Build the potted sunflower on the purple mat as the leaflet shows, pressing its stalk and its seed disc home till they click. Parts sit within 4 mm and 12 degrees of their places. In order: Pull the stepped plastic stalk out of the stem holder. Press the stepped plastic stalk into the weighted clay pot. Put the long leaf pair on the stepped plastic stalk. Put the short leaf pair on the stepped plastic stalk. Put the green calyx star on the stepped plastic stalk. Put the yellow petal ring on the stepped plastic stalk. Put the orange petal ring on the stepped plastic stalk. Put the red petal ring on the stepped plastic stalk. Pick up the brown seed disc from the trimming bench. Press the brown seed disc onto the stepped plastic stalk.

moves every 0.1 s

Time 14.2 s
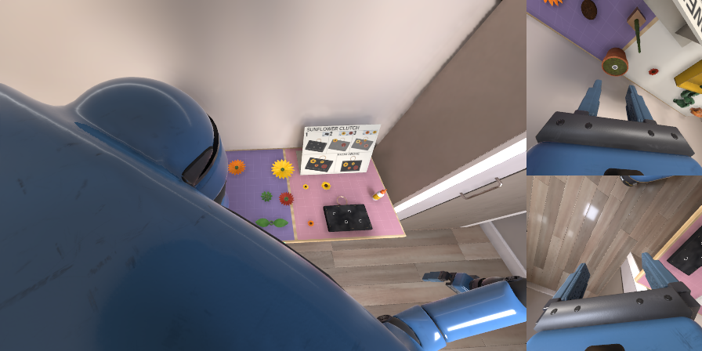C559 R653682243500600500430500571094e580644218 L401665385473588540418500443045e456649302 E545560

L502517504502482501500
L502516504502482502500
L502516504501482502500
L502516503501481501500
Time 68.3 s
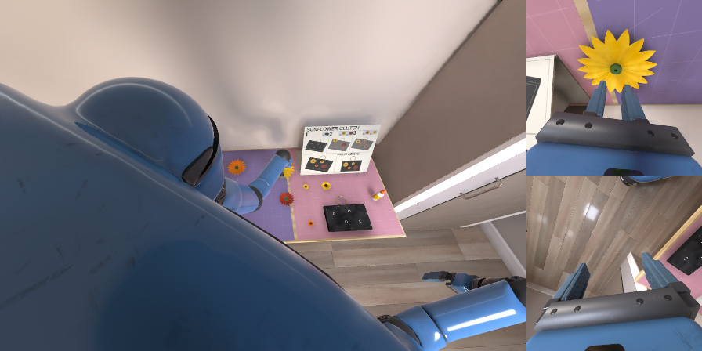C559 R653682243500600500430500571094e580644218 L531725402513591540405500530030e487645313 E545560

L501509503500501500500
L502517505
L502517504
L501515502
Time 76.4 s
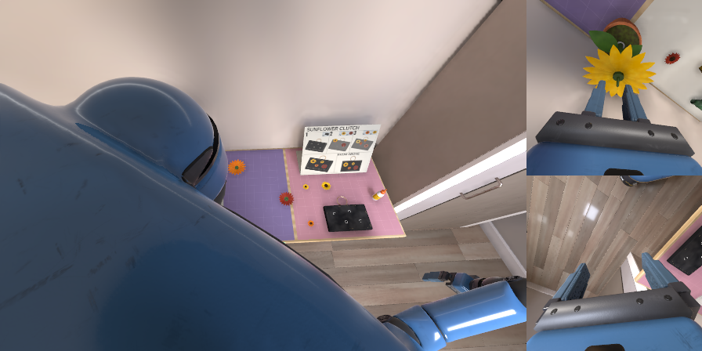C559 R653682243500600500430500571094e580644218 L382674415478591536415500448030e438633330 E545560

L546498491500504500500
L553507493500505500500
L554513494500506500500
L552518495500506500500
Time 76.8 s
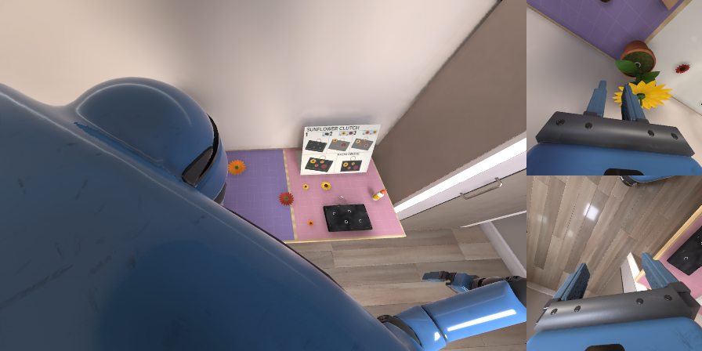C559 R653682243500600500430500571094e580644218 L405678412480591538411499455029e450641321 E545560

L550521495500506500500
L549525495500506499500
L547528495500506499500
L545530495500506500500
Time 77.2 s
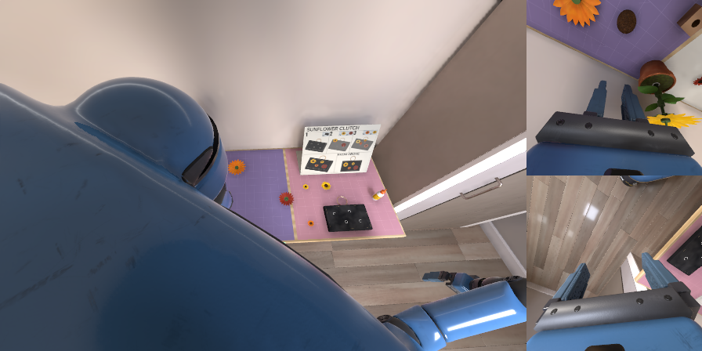C559 R653682243500600500430500571094e580644218 L426690409484591539407500463029e460647312 E545560

L544532496500506500500
L542535497500506499500
L540537497501506499500
L537539497501506500500
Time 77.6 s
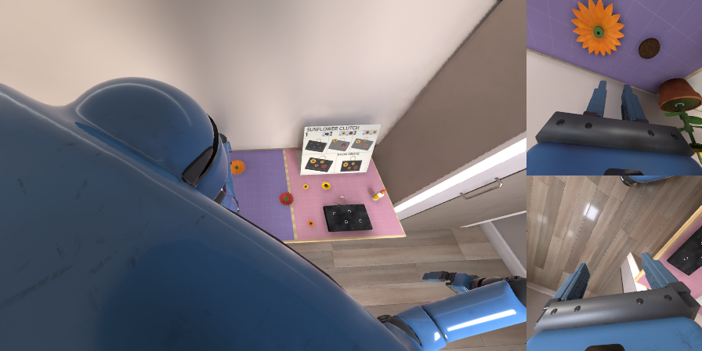C559 R653682243500600500430500571094e580644218 L445706408488591541404500472029e465649306 E545560

L535541496500506500500
L528539497500505500500
L521535498500503500500
L513526499500502499500
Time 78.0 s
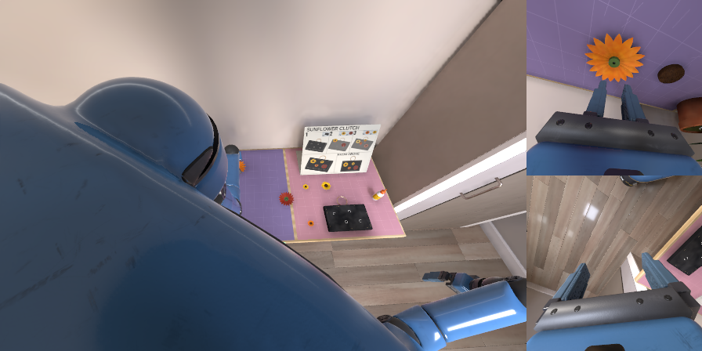C559 R653682243500600500430500571094e580644218 L456722407490591541403499478029e468649305 E545560

L506517500
L501508500501501500500
hold
hold
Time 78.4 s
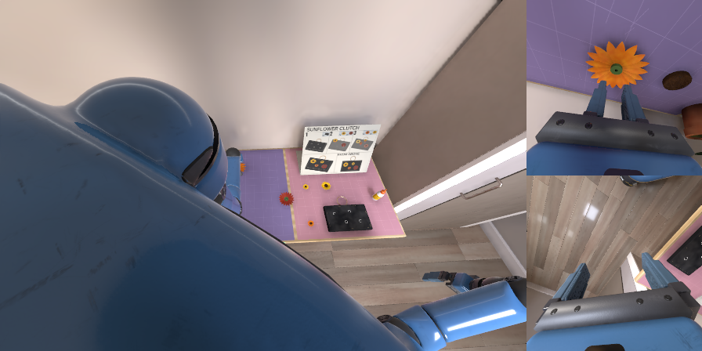C559 R653682243500600500430500571094e580644218 L457726407491590542402500479029e468649306 E545560

hold
hold
L499508503499500500500
L499516505
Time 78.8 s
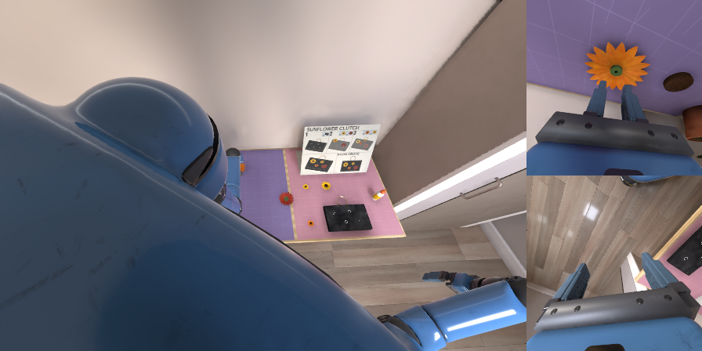C559 R653682243500600500430500571094e580644218 L457728408491591541402500479029e468649307 E545560

L499517505
L499515503500500499500
L499513501
L500509500
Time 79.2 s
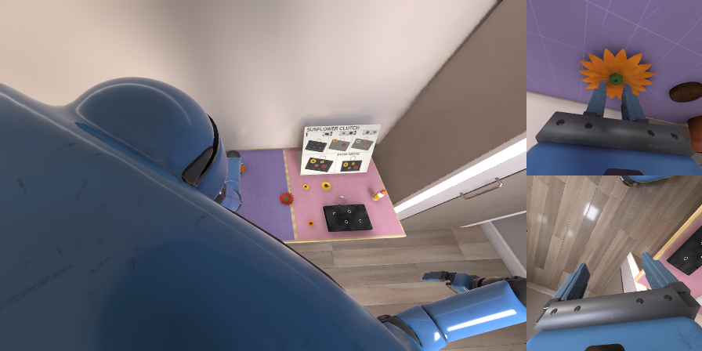C559 R653682243500600500430500571094e580644218 L457735409491591541402500479029e467647312 E545560

L500504499
L500501499
hold
L500500500500500500471
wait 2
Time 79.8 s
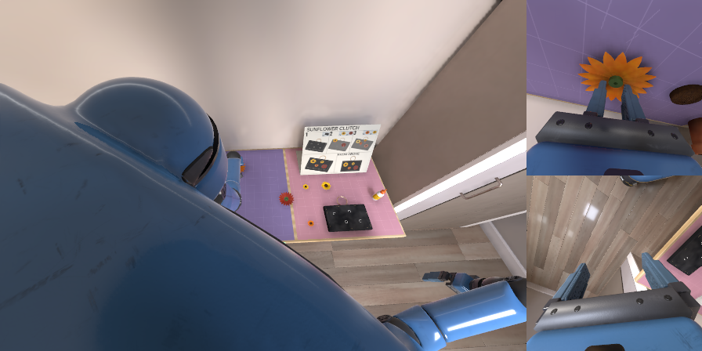C559 R653682243500600500430500571094e580644218 L457735409491591541402500479029e467647313 E545560

hold
hold
hold
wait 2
L500491500
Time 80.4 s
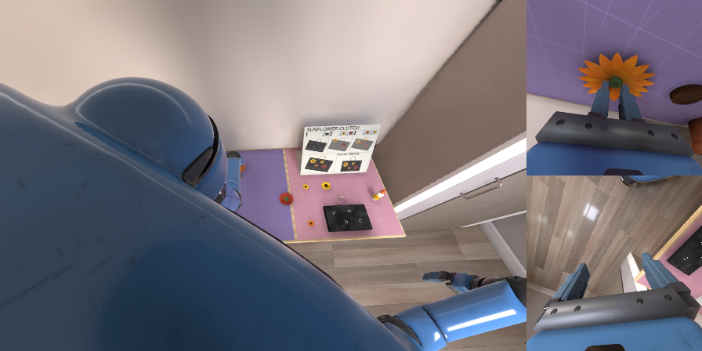C559 R653682243500600500430500571094e580644218 L457735409491591541402500479021e467647313 E545560

L500480500
L497472500500499500500
L493467500500498500500
L486461501499497500500
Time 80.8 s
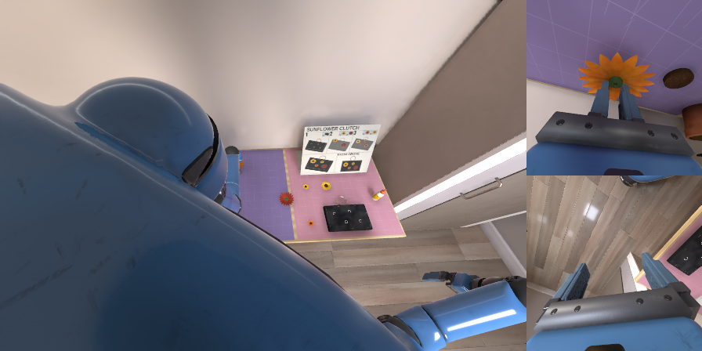C559 R653682243500600500430500571094e580644218 L455724409491591541403500477021e467649308 E545560

L479456503500496500500
L474456504500495500500
L471458504500495500500
L468459505500495500500
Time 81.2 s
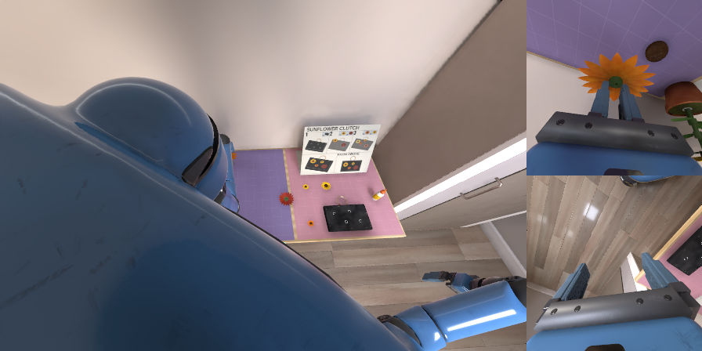C559 R653682243500600500430500571094e580644218 L444704410488591541404501471021e465649308 E545560

L466460505499495500500
L465462505499495500500
L464464504500495500500
L461466505500494500500
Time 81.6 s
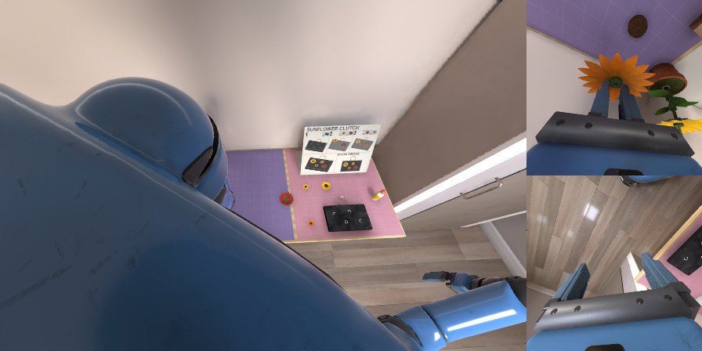C559 R653682243500600500430500571094e580644218 L429687412486591539407501464021e461646314 E545560

L459468506500494501500
L457472506500495501500
L455475505500495500500
L453478505500495500500
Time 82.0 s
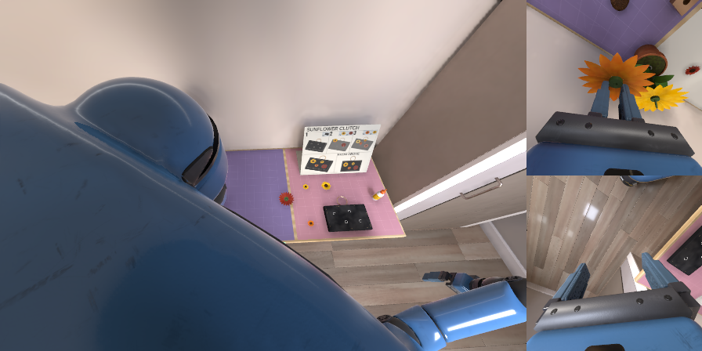C559 R653682243500600500430500571094e580644218 L410675415482591538410501456021e452641322 E545560

L452483506500495500500
L450489507500495500500
L450493506500495500500
L455498505500496501500
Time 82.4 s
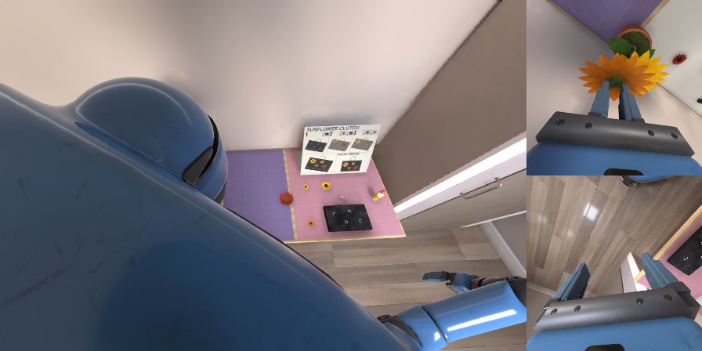C559 R653682243500600500430500571094e580644218 L388669418480591536414501449021e441633330 E545560

L463503504500497501500
L475505503
L486505502500499500500
L495503501
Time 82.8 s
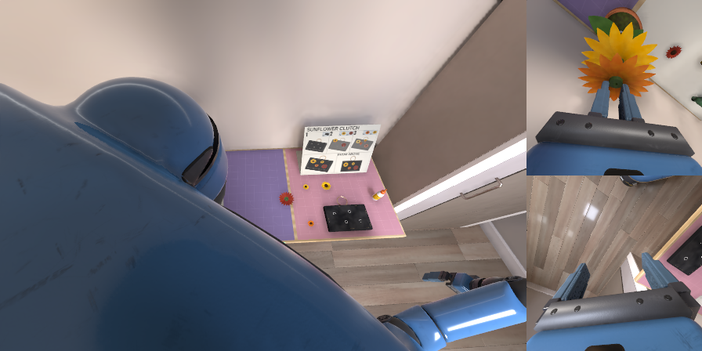C559 R653682243500600500430500571094e580644218 L376671419479591535415501447021e434628334 E545560

L499501500
hold
hold
hold
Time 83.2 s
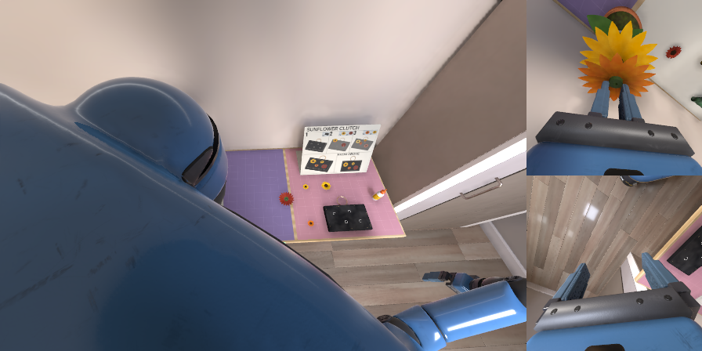C559 R653682243500600500430500571094e580644218 L376672419478591535415501447021e434628334 E545560

L500507500
L500513500
L500514500
L500511500
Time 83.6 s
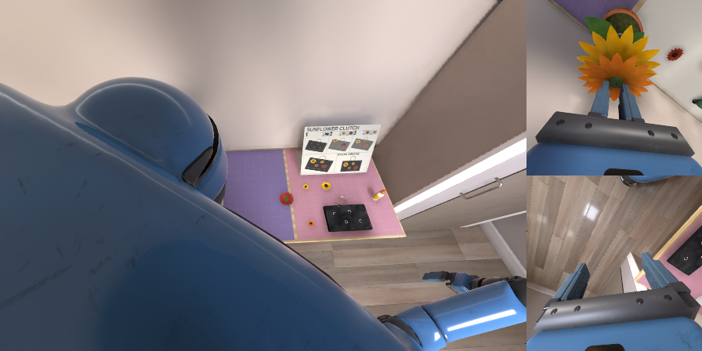C559 R653682243500600500430500571094e580644218 L376677420478591535415501447021e434628334 E545560

L500506500
hold
hold
hold
L500506500
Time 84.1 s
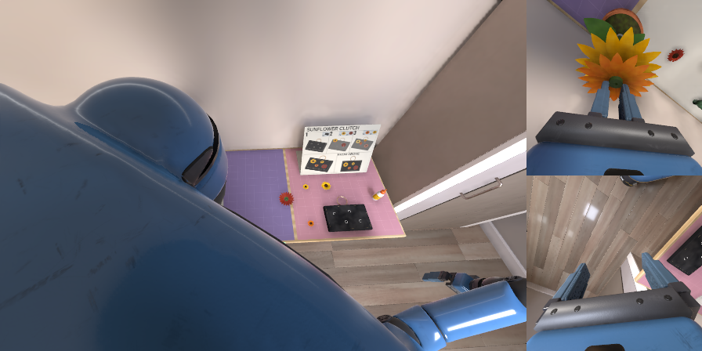C559 R653682243500600500430500571094e580644218 L376678420478591535415501447021e434628334 E545560

L500512500
L500512500
L500508500
L500504499
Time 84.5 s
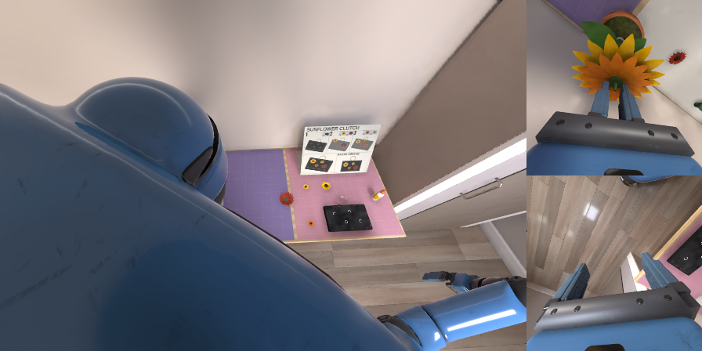C559 R653682243500600500430500571094e580644218 L376682420478591535415501447021e434628334 E545560

L500501499501500500511
hold
hold
hold
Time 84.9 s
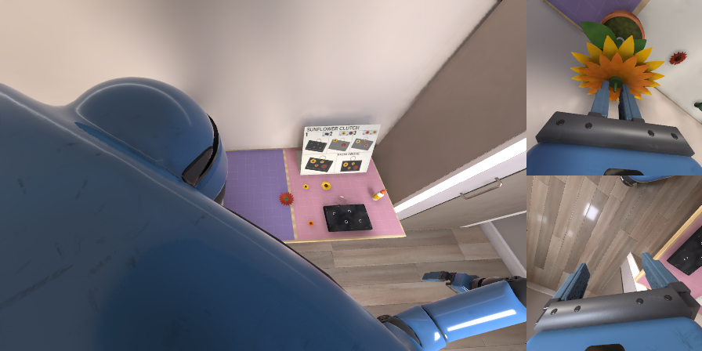C559 R653682243500600500430500571094e580644218 L375683420478591536415501447021e434628333 E545560

hold
L500500500
hold
hold
L502490496
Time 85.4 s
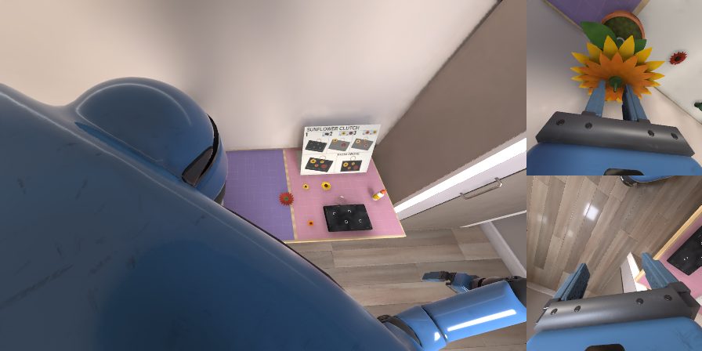C559 R653682243500600500430500571094e580644218 L376682419479591536415501447032e434628333 E545560

L506480492500500500497
L516477489500502500500
L527479487500505500500
L539488486499507500500
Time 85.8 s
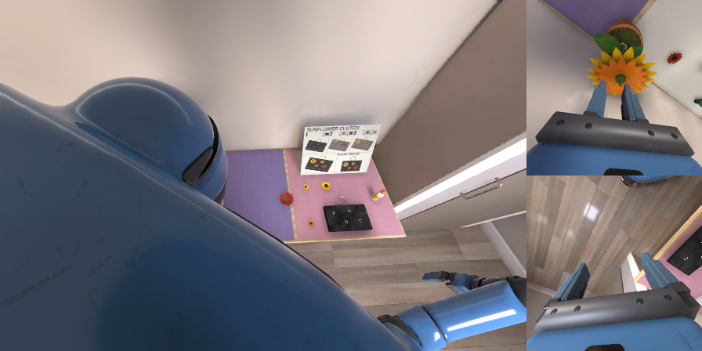C559 R653682243500600500430500571094e580644218 L385673414480591537413501451029e439634328 E545560

L549497486499508500500
L554504487500509500500
L554508487500510500500
L554511487500511500500
